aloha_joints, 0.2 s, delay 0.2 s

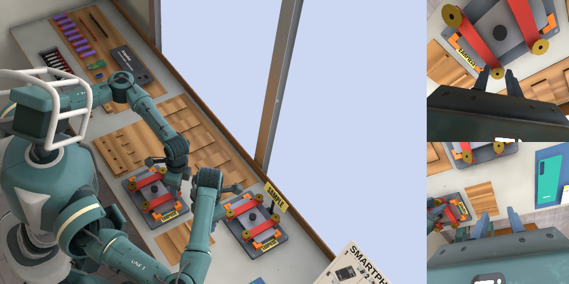R joints 122 73 -103 122 -73 100 -130, 353 -311 173, 0 -1 -100, -1 -100 1, 40. L joints 90 0 -92 89 91 -88 -139, 385 -90 51, 0 0 -100, 74 67 0, 34. Torso joints 368. Base. Camera -154 -991 1545, 39 51 -77, 84 -55 5
[1.577, -0.001, -1.606, 1.552, 1.581, -1.538, -2.428, 0.31, 2.132, 1.274, -1.803, 2.121, -1.277, 1.749, -2.275, 0.37, 0.368, 0.000, 0.000, 0.000]

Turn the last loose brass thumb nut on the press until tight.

[1.589, -0.002, -1.608, 1.556, 1.590, -1.533, -1.476, 0.31, 2.163, 1.269, -1.828, 2.117, -1.267, 1.748, -2.277, 0.37, 0.364, 0.000, 0.000, 0.000]
